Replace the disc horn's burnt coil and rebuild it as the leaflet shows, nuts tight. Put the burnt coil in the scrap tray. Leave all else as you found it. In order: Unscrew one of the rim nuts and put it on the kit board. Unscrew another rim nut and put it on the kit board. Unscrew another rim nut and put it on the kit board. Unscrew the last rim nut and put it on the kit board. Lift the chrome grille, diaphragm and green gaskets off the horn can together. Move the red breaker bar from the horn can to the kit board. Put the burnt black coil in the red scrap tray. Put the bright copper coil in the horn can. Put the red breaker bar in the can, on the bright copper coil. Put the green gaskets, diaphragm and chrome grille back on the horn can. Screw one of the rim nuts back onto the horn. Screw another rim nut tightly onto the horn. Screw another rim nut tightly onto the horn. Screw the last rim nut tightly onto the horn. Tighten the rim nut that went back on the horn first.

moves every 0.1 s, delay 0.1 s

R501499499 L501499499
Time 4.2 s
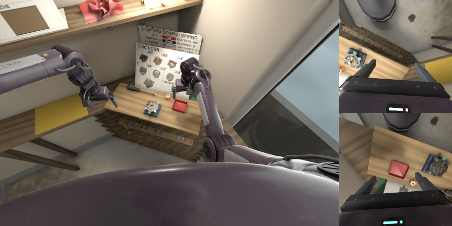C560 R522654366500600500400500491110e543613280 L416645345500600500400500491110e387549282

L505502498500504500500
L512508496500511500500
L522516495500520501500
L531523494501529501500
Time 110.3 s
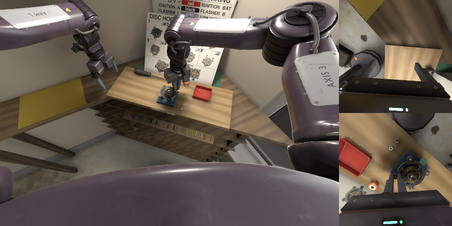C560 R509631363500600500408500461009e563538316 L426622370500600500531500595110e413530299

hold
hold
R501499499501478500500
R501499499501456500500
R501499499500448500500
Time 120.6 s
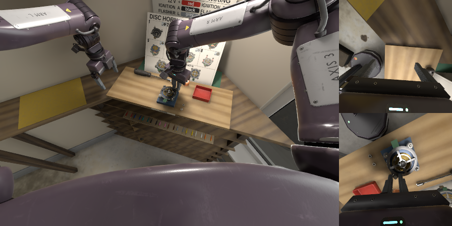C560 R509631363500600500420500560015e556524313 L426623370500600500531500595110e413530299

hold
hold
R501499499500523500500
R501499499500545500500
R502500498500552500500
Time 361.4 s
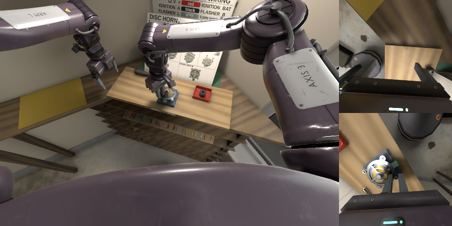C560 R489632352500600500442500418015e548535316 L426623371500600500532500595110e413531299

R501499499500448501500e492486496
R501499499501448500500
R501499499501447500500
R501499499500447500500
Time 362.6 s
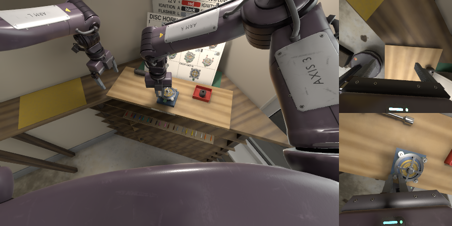C560 R489631352500600500598500522015e545526313 L426622371500600500532500595110e413531299

R501499499501447500500e497501500
R501499498500447500500e497501500
R502499499500448500500e498503501
R502499499500448500500e499504501
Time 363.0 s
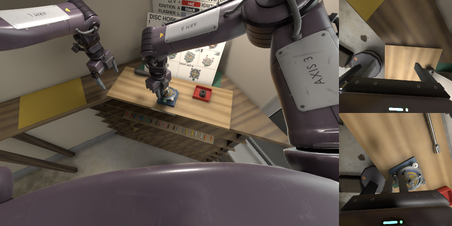C560 R489631352500600500560500580015e544525313 L426622371500600500532500595110e413531299

R501500499500447500500e498504501
R501500499500447500500e497503500
R501499499500447500500e497502500
R501499498500447500500e498502500
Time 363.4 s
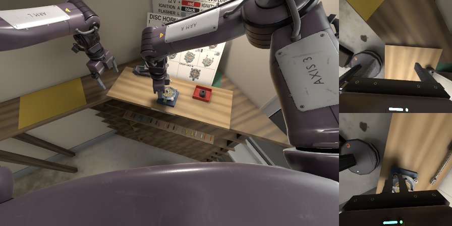C560 R489631353500600500484500599015e544525313 L426622371500600500532500595110e413531299

R501499498500451500485e497501500
R502499499500469500500
R501499499500487500500
hold
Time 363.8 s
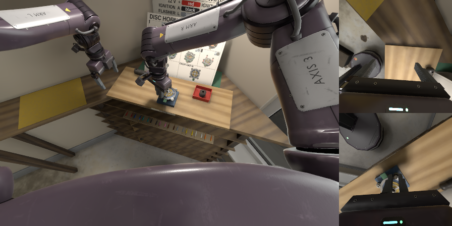C560 R489631352500600500426500567015e544525313 L426622371500600500532500595110e413531299

hold
hold
hold
hold
R502499499500522500500
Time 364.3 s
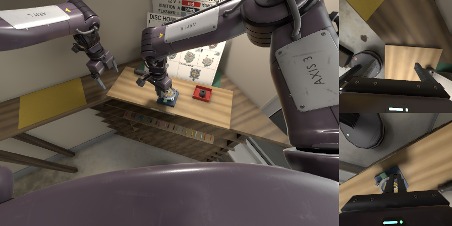C560 R489631352500600500425500566009e544525313 L426622371500600500532500595110e413531299

R502499499500545500500
R501499499500553501500
R501499499500552500500
R501499499500552500500
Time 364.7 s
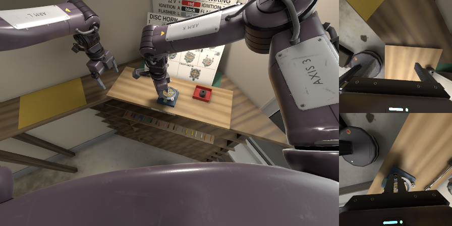C560 R489631352500600500478500598009e547529314 L426622371500600500532500595110e413531299

R502499499500553500500
R502500499500553500500
R502500499500553500500
R502499499500553500500e500508501
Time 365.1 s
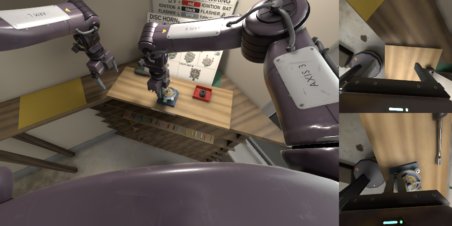C560 R489631353500600500563500577009e550537316 L426622371500600500532500595110e413531299

R501499498500552500500e498503500
R501499499500552500500e497501500
R501499499500553500500e497501500
R501500499500553500500e497502500
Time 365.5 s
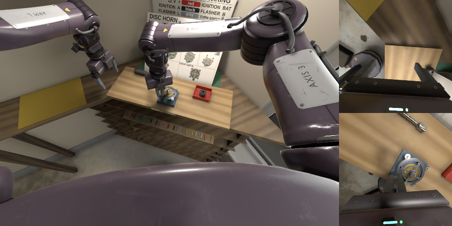C560 R489631353500600500600501509009e550537316 L426622371500600500532500595110e413531299

R502500498500553500500e497502500
R502499498500552500500e498502500
R502499499500552500500e496501500
R502499499500553500500e497502500
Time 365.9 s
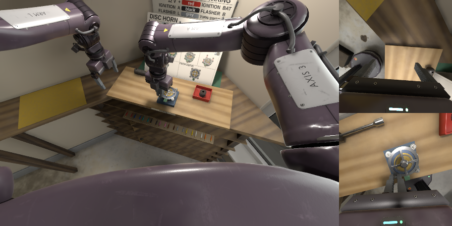C560 R489631352499600500576500435009e550537316 L426622371500600500532500595110e413530299

R502500499500553500500e496502500
R502500498500553500500e496502500
R502500498500553500500e496501500
R502499498499553500500e495502500
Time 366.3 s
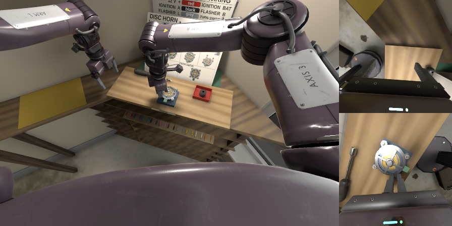C560 R489631353499600501505501400009e550537316 L426622371500600500532500595110e413530299

R502499498499553500500e495502500
R502499498500553500500e497502500
R502500498500552500500e496501500
R502500498499552500500
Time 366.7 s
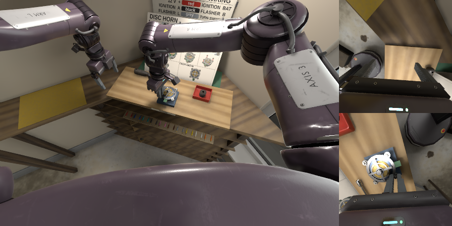C560 R489631353499600501432500427009e550538316 L426622370500600500532500595110e413531298

R502500498499549500510e496503500
R502500498500532500506
R502499498500513500500
hold
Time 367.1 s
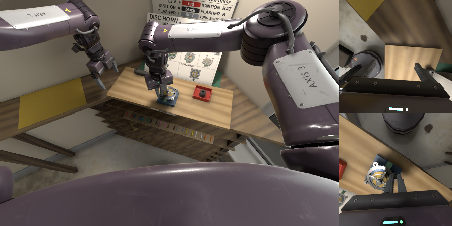C560 R489631353500600500405500468014e551538316 L426622370500600500532500595110e413531299

hold
hold
hold
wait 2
R501500498500478500500
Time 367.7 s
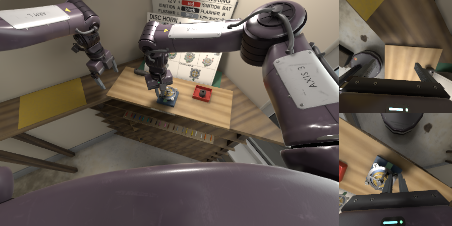C560 R489631353500600500405500468015e550538317 L426622371500600500532500595110e413531299

R501500498500455500500e492487497
R501499498500447500500
R501498499500448500500
R501499500501448500500
